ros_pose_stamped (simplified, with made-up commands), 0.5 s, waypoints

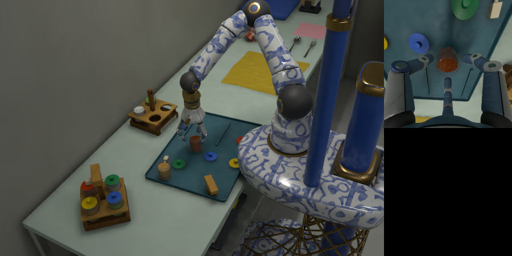R 425 40 891, -1 0 -100, 93 -36 -1, 64, tips 0 -40 146, 35 20 147, -34 20 147. Base. Camera -220 1063 1927, 42 -65 -63, -87 -49 -7
pose: {position: {x: 0.4248, y: 0.0395, z: 0.8912}, orientation: {x: -0.823, y: -0.568, z: 0.002, w: 0.004}}
gripper: {position: 0.0636}
thumb: {thumb_x: 0.0000, thumb_y: -0.0401, thumb_z: 0.1464}
index: {index_x: 0.0345, index_y: 0.0199, index_z: 0.1466}
middle: {middle_x: -0.0342, middle_y: 0.0196, middle_z: 0.1466}
base: {forward: 0.0000, left: 0.0000, turn_left: 0.000}

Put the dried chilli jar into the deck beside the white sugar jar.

pose: {position: {x: 0.4242, y: 0.0399, z: 0.8834}, orientation: {x: -0.823, y: -0.568, z: 0.001, w: 0.003}}
gripper: {position: 0.0558}
thumb: {thumb_x: 0.0000, thumb_y: -0.0351, thumb_z: 0.1464}
index: {index_x: 0.0295, index_y: 0.0169, index_z: 0.1466}
middle: {middle_x: -0.0292, middle_y: 0.0166, middle_z: 0.1466}
